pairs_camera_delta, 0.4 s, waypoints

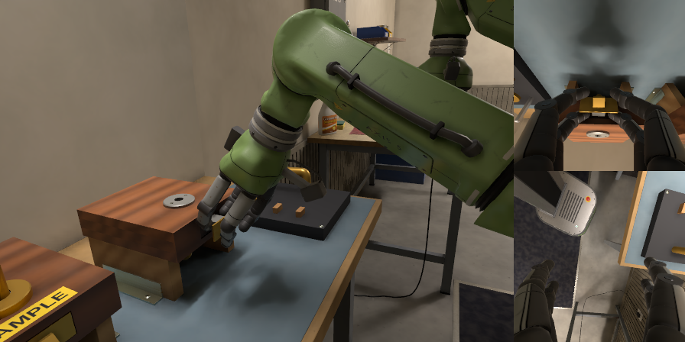R 334 -62 660, -5 97 26, -95 -12 27, 126, tips 18 -74 147, 18 74 147, -18 74 147, -18 -74 147. L -42 74 490, -39 76 51, -48 30 -82, 29, tips 18 23 146, 18 -22 147, -18 -22 146, -18 22 147. Base. Camera 1157, -6 -95 -31

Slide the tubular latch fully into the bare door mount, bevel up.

R: position x=+0 y=+0 z=+0 rotation rx=+0.0 ry=+0.0 rz=-0.1 | L: position x=-5 y=-16 z=-2 rotation rx=+12.2 ry=-8.0 rz=+21.1 grip=-2 thumb thumb_x=+0 thumb_y=-1 thumb_z=+1 index index_x=+0 index_y=+0 index_z=+0 middle middle_x=+0 middle_y=+0 middle_z=+0 ring ring_x=+0 ring_y=+0 ring_z=+0 | base forward=+0 left=+0 turn_left=+0.0
